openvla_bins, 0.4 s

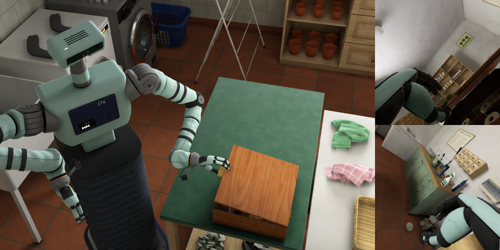R -362 302 1436, 16 82 55, 48 42 -77, 36, tips 13 15 105, 18 64 105, 3 63 105. L 153 188 1793, 83 51 24, -52 52 68, 36, tips 12 -16 104, 18 -64 106, 4 -64 105. Base. Camera 1550, -5 -72 -69

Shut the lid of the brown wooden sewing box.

128 128 128 128 128 128 114 128 128 128 128 128 128 128 128 128 125 133 134 128 129 129 111 129 129 128 128 128 128 128 128 128 128 128 128
